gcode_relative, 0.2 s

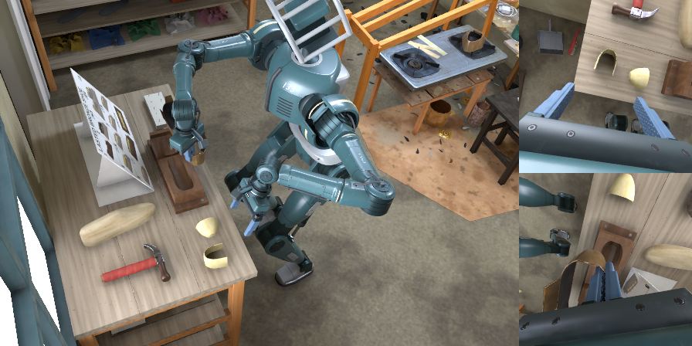R 470 73 211, -5 -1 -100, 88 47 -5, 3. L 413 341 187, 35 -2 -94, -4 -100 0, 95. Base. Camera 841 1128 1476, -33 -55 -77, -89 45 7

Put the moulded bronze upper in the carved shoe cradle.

T1 G91 G1 X0.0 Y0.0 Z0.0 A0.0 B0.0 C0.0 S0.0
M100 (base) 9.3 14.5 -1.4
